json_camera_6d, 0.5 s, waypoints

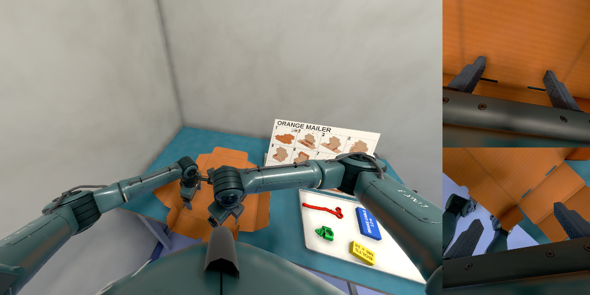R 25 210 481, 6 63 77, 70 -58 42, 110. L -122 225 670, 0 74 67, -28 64 -71, 90. Base. Head 0 42. Camera 629, 0 -74 -67
{"right": {"position": [0.025, 0.210, 0.481], "rotation": [-0.711, -0.515, 0.478, 0.700, -0.579, 0.417], "gripper": 0.110}, "left": {"position": [-0.122, 0.225, 0.670], "rotation": [0.959, 0.191, -0.210, -0.284, 0.640, -0.714], "gripper": 0.090}, "base": [0.000, 0.000, 0.000], "head": [0.001, 0.732]}

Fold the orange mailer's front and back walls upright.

{"right": {"position": [-0.030, 0.285, 0.523], "rotation": [-0.949, -0.222, 0.223, 0.304, -0.831, 0.465], "gripper": 0.110}, "left": {"position": [-0.122, 0.230, 0.674], "rotation": [0.960, 0.188, -0.209, -0.281, 0.639, -0.716], "gripper": 0.090}, "base": [0.000, 0.000, 0.000], "head": [0.003, 0.731]}
